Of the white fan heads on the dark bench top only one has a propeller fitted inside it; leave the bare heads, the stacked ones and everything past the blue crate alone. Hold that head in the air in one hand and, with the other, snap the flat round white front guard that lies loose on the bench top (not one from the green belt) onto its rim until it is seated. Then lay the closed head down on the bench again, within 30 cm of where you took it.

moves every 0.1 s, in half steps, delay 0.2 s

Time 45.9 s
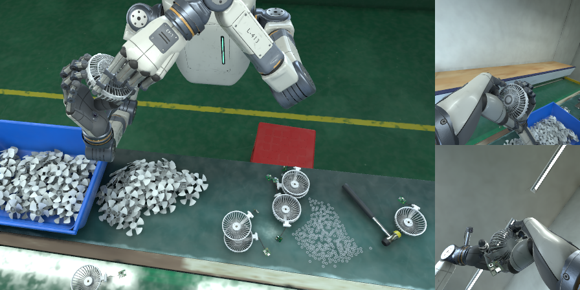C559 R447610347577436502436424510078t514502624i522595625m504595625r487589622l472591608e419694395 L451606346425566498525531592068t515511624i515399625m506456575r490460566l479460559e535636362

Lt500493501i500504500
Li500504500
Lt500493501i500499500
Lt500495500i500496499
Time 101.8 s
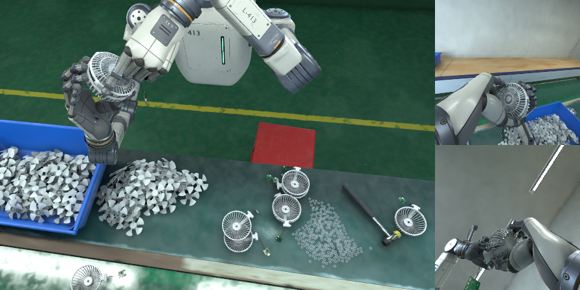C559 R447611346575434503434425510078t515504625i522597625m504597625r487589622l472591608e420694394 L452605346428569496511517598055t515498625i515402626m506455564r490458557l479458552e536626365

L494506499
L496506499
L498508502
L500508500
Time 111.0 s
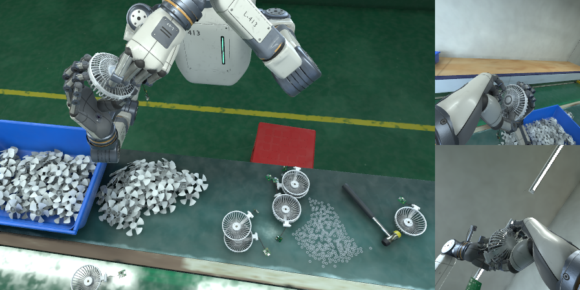C559 R449610346575433502434426509078t514504625i522598625m503597625r486590622l472591608e421694394 L452604346425566496510518598037t515489613i515417614m506456575r490460566l478461560e537628364

R510494503 L491512503
R508494503 L494510501t501498500
R506496501 L494508501
L496506501t500498500i500502500e504496503
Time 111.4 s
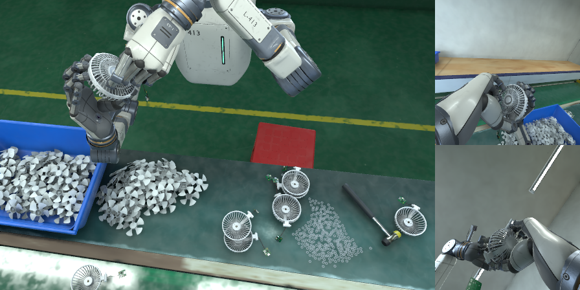C559 R449610346575434503434426509078t514504625i522598625m503597625r486590622l472591608e420694394 L452604346425566496510517598038t516490613i515417614m506456575r490460566l478461560e537628364

R504498503 L498506502t500498500
R502498502 L498504502
L498502500
R498500500 L500502500t499498499i499502499
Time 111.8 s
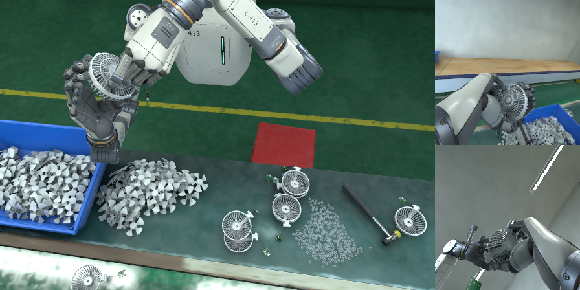C559 R449610347575434503434425510078t514504625i522598625m503597625r486590622l472591608e420694394 L452604346425567496511517598037t516489613i515418614m506456575r490460566l478461560e538627365

hold
Lt499500499i500501499
L500500500
hold
Lt500501500i500499500
R496504499 L504496501
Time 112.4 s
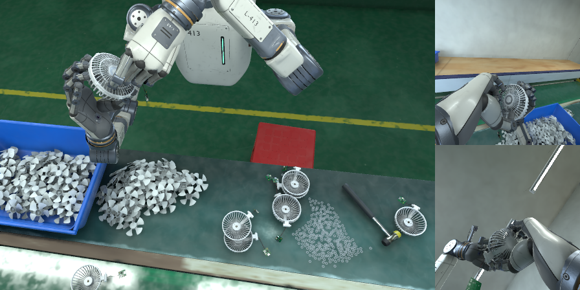C559 R448610346575434503434425510078t514504625i522598625m503597625r486590622l472591608e420694394 L453605346426567497511517598035t515488612i515419613m506456575r490460566l478461560e538627365

R492506499 L508492501t500503504i500495507
Lt500510511i500483513
R498502502 Lt501520511i501482511
Li501488504
Lt501511502i501494499
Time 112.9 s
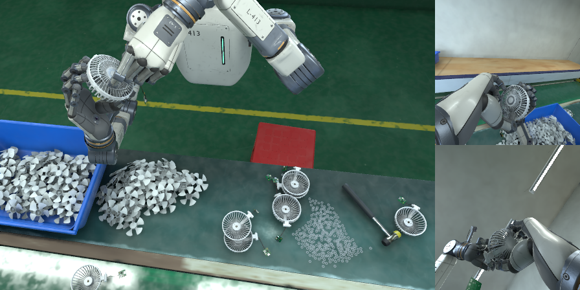C559 R447611346575434503434425510078t514504625i522598625m503597625r486590622l472591608e420694394 L454604346426567497511517598049t515495620i514406625m506456575r490460566l478461560e538627365

Lt499505500
hold
hold
hold
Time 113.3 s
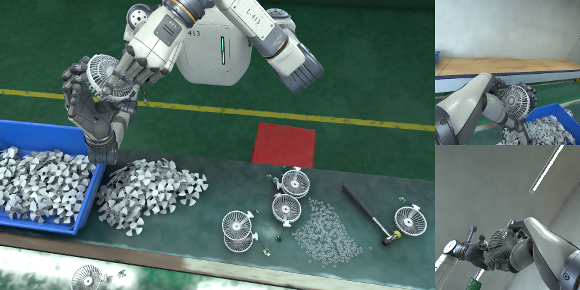C559 R447611347575434503434425510078t514504625i522598625m503597625r486590622l472591608e419694394 L454604346426567497511517598069t515511623i515397625m506456575r490460566l478461560e538627365

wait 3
L496504499
L490508497
L486512496502502500500
L488510496
L494506497
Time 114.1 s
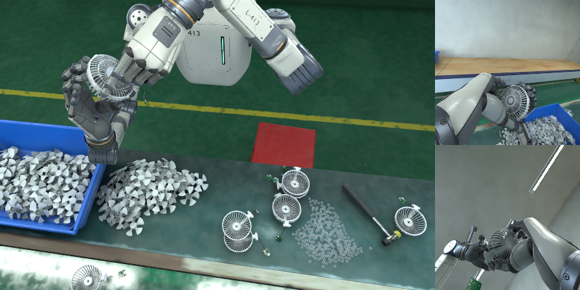C559 R447611347575434503434425510078t514504625i522598625m503597625r486590622l472591608e419694394 L452605346426567497511517598069t515511623i515397625m506456575r490460566l478461560e537627365

hold
hold
Lt500492501i500505501
hold
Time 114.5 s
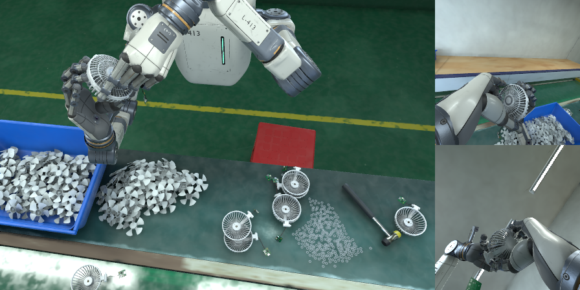C559 R447611347575434503434425510078t514504625i522598625m503597625r486590622l472591608e420694394 L451606345426567498512516598069t515511623i515397625m506456575r490460566l478461560e537628364

hold
Lt500495500i500496499
Lt500498500i500496499
Lt500494501i500501500m500500498r500499498l500500498
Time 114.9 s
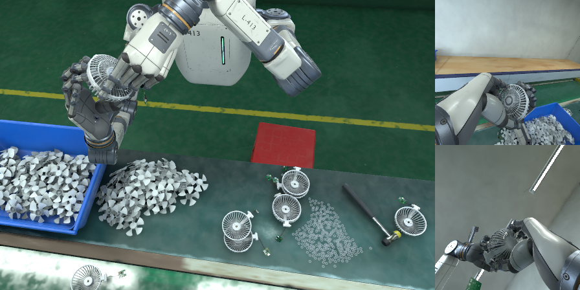C559 R447611347575434503434425510078t514504625i522598625m504597625r486590622l472591608e419694394 L451606345426567498512516598059t515503624i516404627m506456575r490460566l478461560e537628364

Lt500494501i500505501m500500497r500500497l501500497
Lt500492501i500506501m500500497r500500497
Lt500492501i500506501m500500497r500500497l501500497
Lt500491501i500506501m500500497r500500497
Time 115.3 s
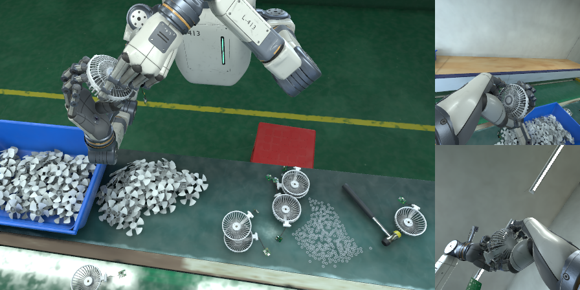C559 R447611346575434503434425510078t514504625i522598625m504597625r486590622l472591608e419694394 L451606345426567498512516598056t515501625i515403626m506456571r490460563l479461557e537628364

Li500506501m500500497r500500497l500500498
Lm500500497r500500497l500500498
Rt506554486r501495500 L500498500m500500497l500499498
L502496500m500500497r500499497l500499498
L504496501i500506501m500500497l500499498
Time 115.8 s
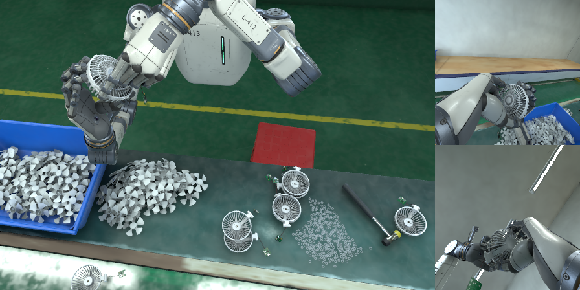C559 R447611346575434503434425510078t514504625i522598625m504597625r486590622l472591608e419694394 L451606345426567498512516598056t515501625i515404626m506456568r490460560l479460555e537628364

Rr501497500 L504496499m500500497l500499498
Lr500499498l500499498
R500500500 Lm500499498
Lt500496500i500503500m500499500r499498500
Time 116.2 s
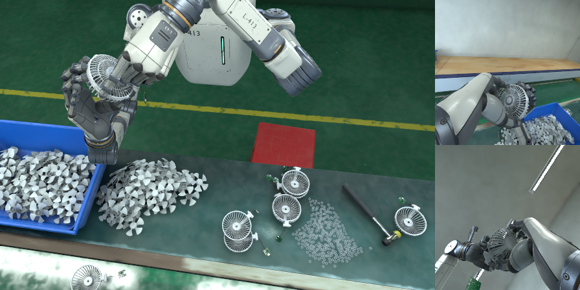C559 R447611347575434503434425510078t515504625i522598625m503597625r487589622l472591608e420694394 L452605345426567498512516598051t515498625i515406627m506456564r490459557l478459552e537627365

Lt500495500l500500501
Lt500495500i500504501
Lt500494500i500505501r500499499l501500500
Rt503554486 Lt500494500m500500499l500500499
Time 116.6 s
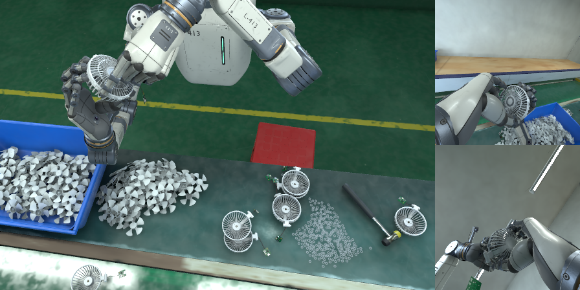C559 R447611346575434503434425510078t515504625i522598625m503597625r487589622l472591608e420694394 L452605345426567498512516598050t515496625i515406626m506455564r490457557l478458552e537627365

hold
hold
Lt500500501i500501500m500501502r500501502l501500501
Lt500509500i500494499m500500506r500501503l501501503
Lt500515499i500490498m500501510r500502508l501503506
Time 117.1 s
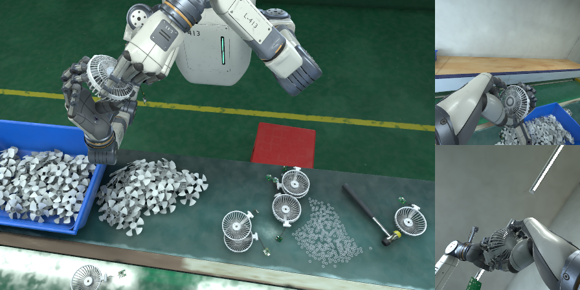C559 R447611346575434503434425510078t515504625i522598625m503597625r487589622l472591608e419694394 L452605345426567498512516598049t515495625i515407627m506455563r490457556l478458551e537627365

Lt500515498i500490498m500501509r500502507l501502507
L500500500500500502500t500510498m500500505l500501505
Lt500503499m500500502r500501503
Ll500500501
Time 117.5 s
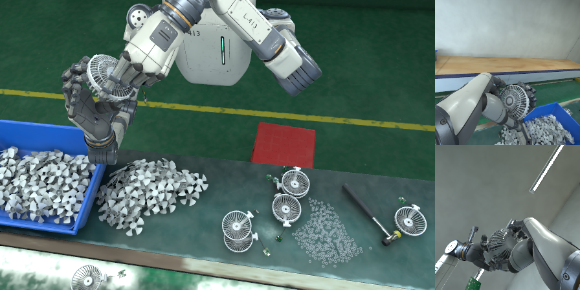C559 R447611346575434503434425510078t514504625i522598625m504597625r487589622l472591608e420694394 L452605345425567498512516598069t515510624i515396624m506457573r490460564l479461558e537628365

hold
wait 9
L498502502
L496504501
L494506501500500498500
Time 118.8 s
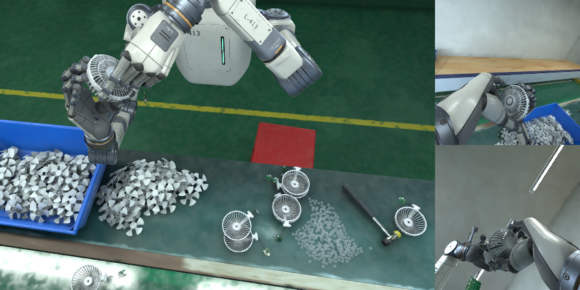C559 R447611346575434503434425510078t514504625i522598625m504597625r487589622l472591608e420694394 L452605345425566498512516598070t515511623i515396624m506457574r490460566l479461559e537628364

L494506501
L496504501
hold
Rt502554486m501482499
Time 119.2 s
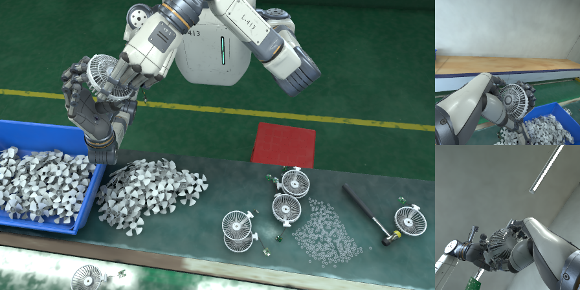C559 R447611346575434503434425510078t514504625i522598625m504597625r487589622l472591608e420694394 L451606346426567498512516598070t515511623i515396624m506457574r490460566l479461559e536628364

Lt500491501i500509501
hold
Rt504554486r501495500 Li500508501
Lt500495500i500501500
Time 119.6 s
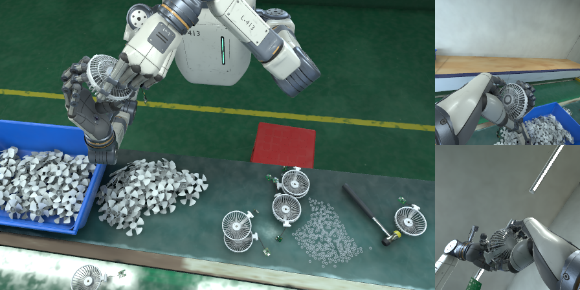C559 R447611346575434503434425510078t513504625i522597625m504597625r487590621l472591608e420694394 L450606346426567498512516598060t515504624i515402625m506457574r490460566l479461559e536628364

Lt500499500i500504501
Lt500493501i500510501m500500499r500500499
Lt501488502i501516502m500500497r500500497l501500498
Lt501485502i501518502
Lt500485501m500500497r500500497l501499497
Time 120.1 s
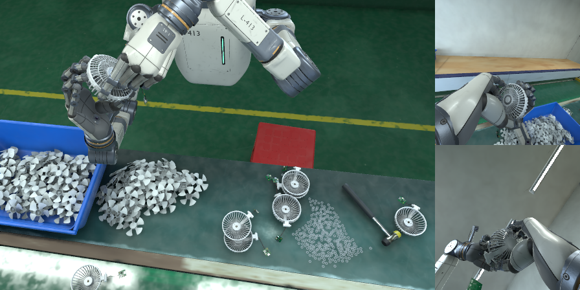C559 R447611347575434503434425510078t513504625i522597625m504597625r487590621l472591608e420694394 L451606346426567498512516598057t515502624i515403625m506456573r490460565l479461559e536628364

Rt505554486r501496500 Li501517501m500500497r500500497
Lm500500497l501500498
Lm500500497r500500497l500500498
hold
L500500502500502500500t500485501m500500497r500499497l500500498
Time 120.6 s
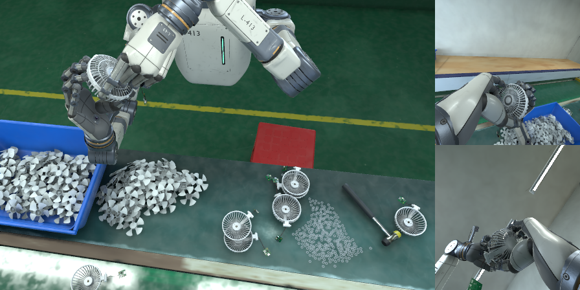C559 R447611347575434503434425510078t513504625i523598625m504597626r487590621l472591608e420694394 L451606346426567498512516598055t515501625i515405625m506456567r490460560l479460554e536628364

L500498500
Rt506554486 L502498500m500500497r500499498l500499498
L504496501
hold
L502496500m500499498r499499499l500499499
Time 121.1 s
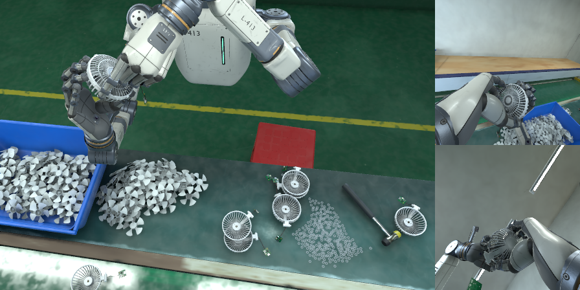C559 R447611347575434503434425510078t514504625i523598625m504597626r487590621l472591608e420694394 L451606346426567499513515598055t516501625i515405625m506456564r490459557l479460552e537628364

hold
hold
Lt499485500r500499499l500499499
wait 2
L500502500
L498504498
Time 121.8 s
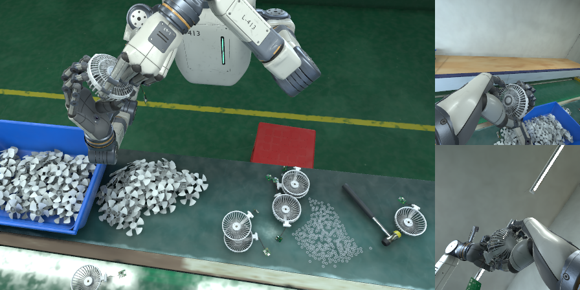C559 R447611347575434503434425510078t514504625i523598625m504597626r487590621l472591608e420694394 L451606346426567499512515598056t515501624i514405625m506455562r490458556l478458551e537628364

hold
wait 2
Rt502529498i499483502m500491500r500498500
Rt500501500i500500501m500499500r500500501
Rt500498500i500502500m500502500r500502500l500502499 Lt498485501r500499500
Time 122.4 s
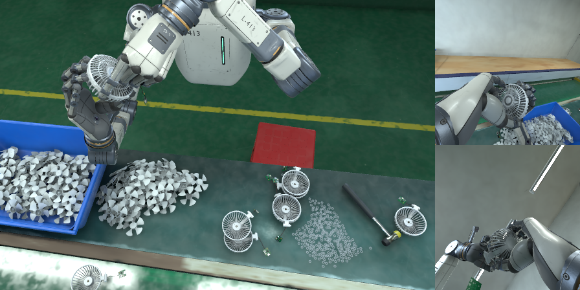C559 R447611346575434503434425510078t514504625i523598625m504597626r487590621l472591608e420694394 L451606345426567499512515598056t515501624i515405625m506455562r490458556l478458551e537628364

Rt500496499i500504500m500504500r500504500l500504498
Rt501489498i499508498m500508500r500510499l500509496
Rt502478495r500512500l500509496
Rt501484497i499503499r501510500l500508496 L500500500t502484501
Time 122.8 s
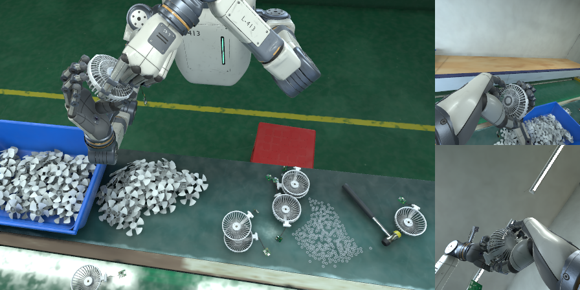C559 R447611346575434503434425510093t514496624i522604625m504603626r487597621l472595607e420694394 L451606345426567499513515598056t513501624i515406625m506455562r490457556l478458551e537628364

Rt501494499r501508500l499507496
Rt500503502l499506497
Rt500504502i499500500
Rt500503501
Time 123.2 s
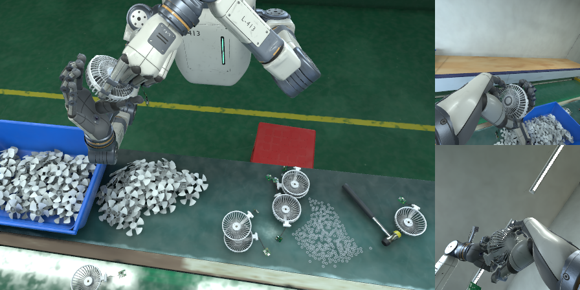C559 R447611346575434503434425510096t515485622i522606624m504606626r488606622l472601604e420694394 L451606345426567499513516598056t513501624i515406625m506455562r490457556l478458551e537628364

hold
hold
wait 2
R486514500 L522484499500498498500
R470526500 L547476497501496496500t503484501
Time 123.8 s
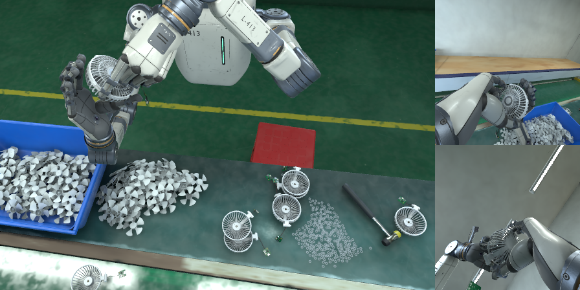C559 R447611346575434503434425510096t515488623i521606624m504606626r488607622l472604602e420694394 L451606345426567499513516598056t514501624i515406625m506455562r490457556l478458551e537628364

R462532500 L563496487504494488500
R460534500 L569530474505492481500
R464530499 L568554466506488475500
R472524498 L566568465506488473500
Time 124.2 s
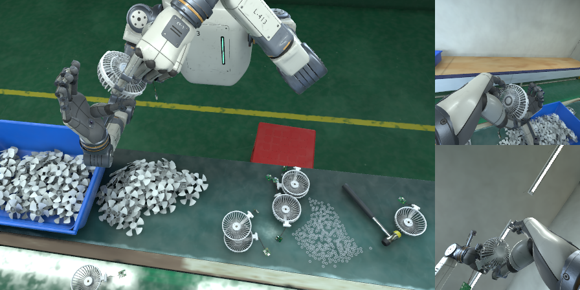C559 R441617347575434503434425510096t515488623i521606624m504606626r488607622l472604602e416696397 L461605343430571498510513599056t515502624i515406625m506455562r490457556l478458551e543627365

R486514500 L561576473506488475500
L556582480506488477500
L550588489505490479500
L543594498505492482500e546540505
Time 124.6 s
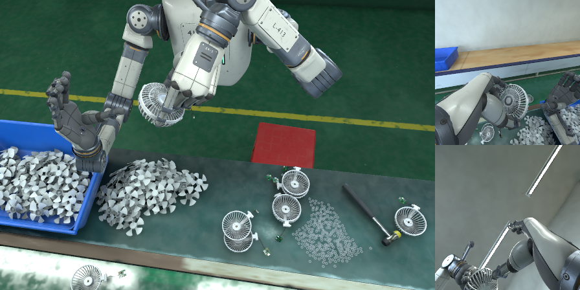C559 R436621346575434503434425510096t515488623i521606624m504606626r488607622l472604602e415696399 L477623336446584495502507600056t515502624i515406625m506455562r490457556l478458551e551634365

L540598504504494484500
L540598506502494484500
L540598506502494484500
L538596506504492484500
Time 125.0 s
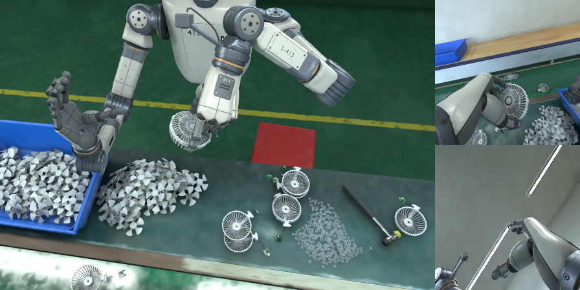C559 R436621346575434503434425510096t515488623i521606624m504606626r488607622l472604602e415696399 L487644337457590495497505600056t515502624i515406625m506455562r490457556l478458551e561643367

L538594506504492484500
L537596508504494484500
L533596511504494484500
L528598516505492482500t500483501i500515501
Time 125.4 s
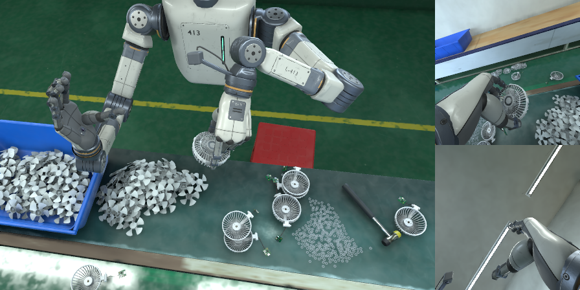C559 R436621346575434503434425510096t515488623i521606624m504606626r488607622l472604602e415696399 L494663338467594495493503600056t515502624i515406625m506455562r490457556l478458551e569653370

L519598525505490481500e511528508
L514598530505490481500
L511596534505492481500
L511598534505492481500
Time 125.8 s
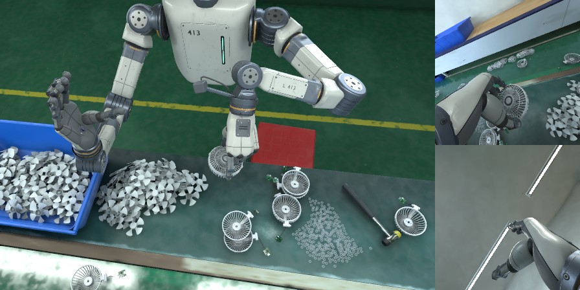C559 R436621346575434503434425510096t515488623i521606624m504606626r488607622l472604602e415696399 L501687343482598496486501599056t515501624i514406625m506455562r490457556l478458551e572660373

L511598534505492481500
L511594532505492482500
L512590528502494486500e491536507
L510584526501496492500e498534512
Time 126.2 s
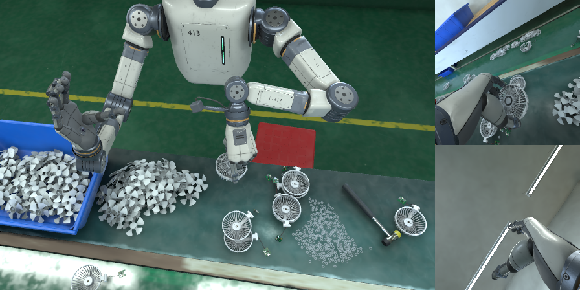C559 R436621346575434503434425510096t515488623i521606624m504606626r488607622l472604602e415696399 L504709350496600499480500598056t515501624i514406625m506455562r490457556l478458551e569670373

L513580522e505532519
L511574518e509530522
L506568511e506526517
L500562502
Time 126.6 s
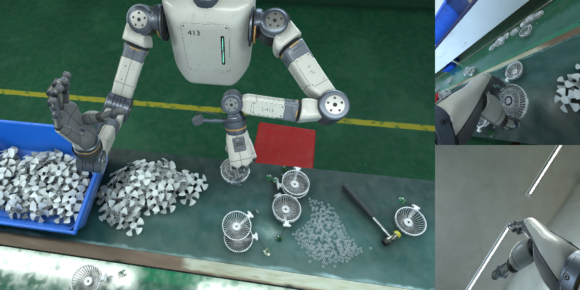C559 R436621346575434503434425510096t515488623i521606624m504606626r488607622l472604602e415696399 L506726355500600499478500598056t515501624i514406625m506455562r490457556l478458551e569677377

L493550491
L489540482
L485530478
L485524480
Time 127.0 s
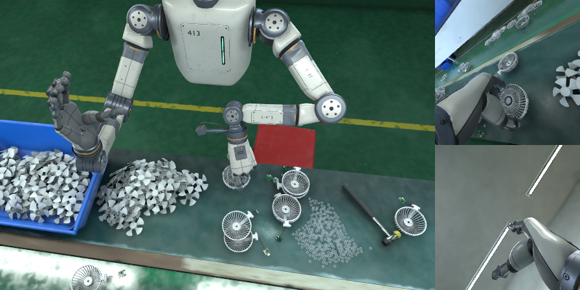C559 R436621346575434503434425510096t515488623i521606624m504606626r488607622l472604602e415696399 L506737354500600500478500598056t515501624i514406625m506455562r490457556l478458551e568681378

L487522482500500500500
L492518487
L495510493t499484501i501515501
hold
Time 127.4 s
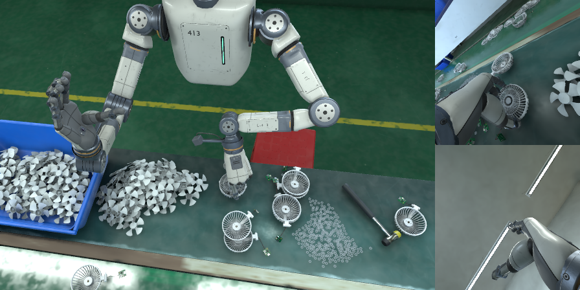C559 R436621346575434503434425510096t515488623i521606624m504606626r488607622l472604602e415696399 L503743350500600500478500598056t515501624i514406625m506455562r490457556l478458551e565684377

hold
hold
hold
hold
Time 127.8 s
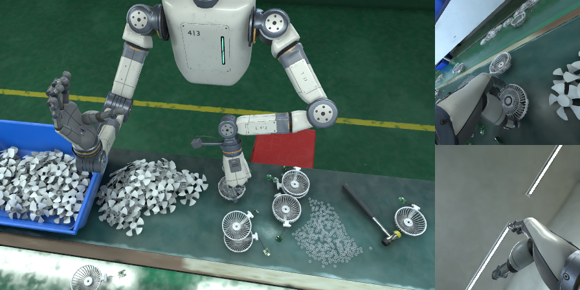C559 R436621346575434503434425510096t515488623i521606624m504606626r488607622l472604602e415696399 L502743350500600500478500598056t514501624i515406625m506455562r490457556l478458551e565684377

hold
Lt502483501
L500502500
L500504500
L500506500
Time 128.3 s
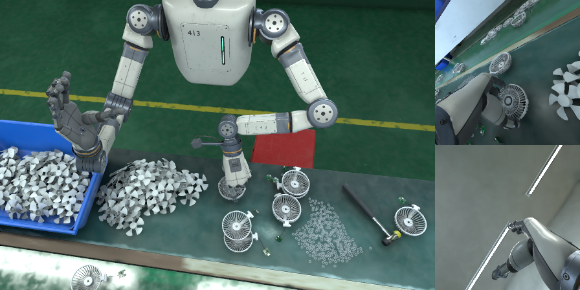C559 R436621346575434503434425510096t515488623i521606624m504606626r488607622l472604602e415696399 L503743350500600500478500598056t514501624i515406625m506455562r490457556l478458551e565684377

hold
L500504500
hold
hold
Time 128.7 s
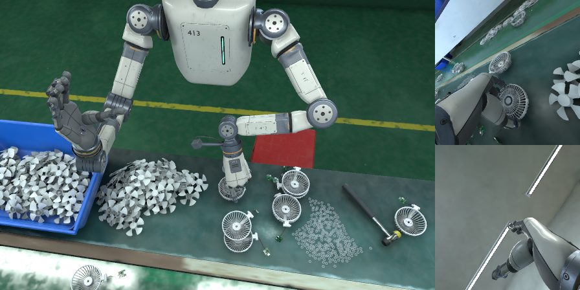C559 R436621346575434503434425510096t515488623i521606624m504606626r488607622l472604602e415696399 L503744349500600500478500598056t515501624i515406625m506455562r490457556l478458551e565684378

L500504500
hold
hold
hold
hold
